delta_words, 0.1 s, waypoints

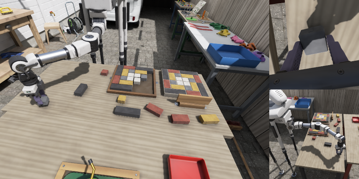R -494 548 485, 0 100 0, -24 0 97, 49. Base. Camera 1405, 4 68 74, 100 -6 0

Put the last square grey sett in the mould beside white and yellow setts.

R right 68 up 44 away 23 tipaway 1 close 10 B500500500
